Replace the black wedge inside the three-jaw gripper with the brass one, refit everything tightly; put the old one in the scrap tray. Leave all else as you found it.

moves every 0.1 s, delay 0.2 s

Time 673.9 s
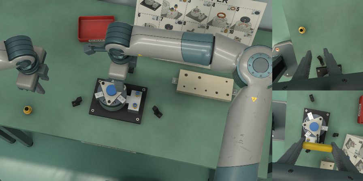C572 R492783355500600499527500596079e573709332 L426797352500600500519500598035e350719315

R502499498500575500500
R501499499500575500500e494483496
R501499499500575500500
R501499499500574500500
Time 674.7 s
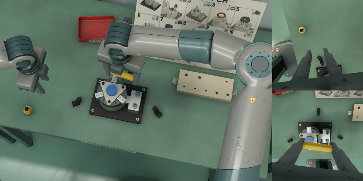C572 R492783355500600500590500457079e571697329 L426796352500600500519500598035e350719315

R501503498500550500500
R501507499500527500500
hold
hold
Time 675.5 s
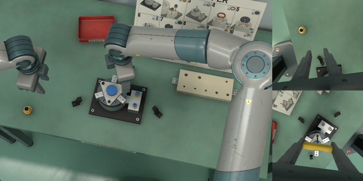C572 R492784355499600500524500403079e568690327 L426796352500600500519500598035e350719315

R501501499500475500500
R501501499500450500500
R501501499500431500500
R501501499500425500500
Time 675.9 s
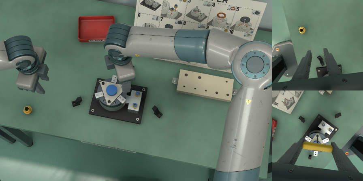C572 R492784355500600500536500407079e568690327 L426796352500600500519500598035e350719315

R501501499500424501500
R501501499500425501500
R501501499500426501500e506520506
R501501499500426501500
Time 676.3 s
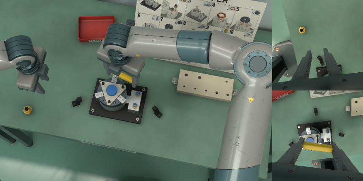C572 R492784355500600500594499465079e570698329 L426796352500600500519500598035e350719315

R501501499500426500500
R501501499500426500500
R501501499500427500500
R501501499500427501500
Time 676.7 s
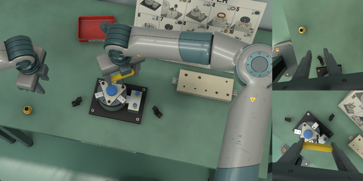C572 R491784355500600500588500547079e572703331 L426796352500600500519500598035e350719315

R501501499500426501500e504516503
R501501499500426500500
R501501499500426500500
R501501499500426500500
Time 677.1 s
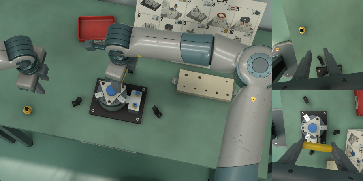C572 R491784355500600500533500594079e573709332 L426796352500600500519500598035e350719315

R501501499500426500500
R501501499500426500500
R501501499500427500500e501511502
R501501499500427500500
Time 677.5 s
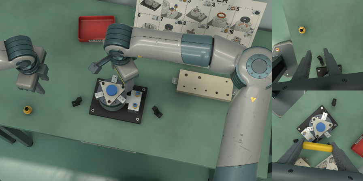C572 R491784355500600500442500581079e574713333 L426796352500600500519500598035e350719315

R501501499500427500500
R501501498500426500500
R502501499500426500500
R502501499500426500500
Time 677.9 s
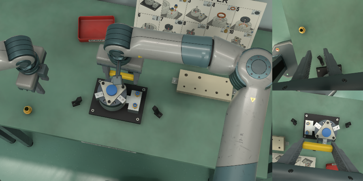C572 R491784355500600500401500511079e574717334 L426796352500600500519500598035e350719315

R502500499500431500500
R502496499500458500500
R502493499500490500500e501495499
R502492499500527500500
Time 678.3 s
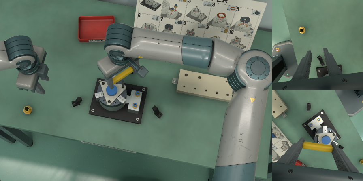C572 R491784355500600500419500441079e574720334 L426796352500600500519500598035e350719315

R501493499501551500500
R500497498501565500500
R500499498500569500500
R501500499499571500500
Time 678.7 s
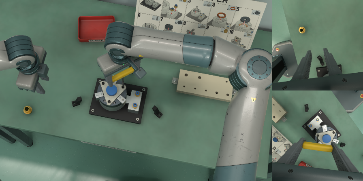C572 R492782355500600500409500459079e574718334 L426796352500600500519500598035e350719315

R501499499500573501500e500489498
R501498500500574500500
R501498499500575500500
R500499499500575500500
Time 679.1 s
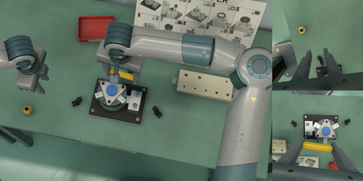C572 R492782355500600500408500540079e574715334 L426797352500600500519500598035e350719315

R501499499500575500500
R501499499500574500500e499487497
R501499499500574500500
R501499499501575500500
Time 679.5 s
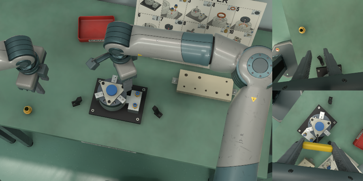C572 R491782355500600500472501596079e573711333 L426796352500600500519500598035e350719315

R501499499501575500500
R501499498501575500500
R502499499500574500500e496484496
R501499499500575500500
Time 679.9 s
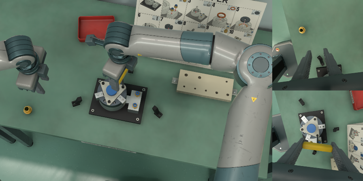C572 R492782355500600500555500583079e573706331 L426796352500600500519500598035e350719315

R501498499500575500500
R501499498500575500500
R501498498500574500500
R502499498500574500500e493480494
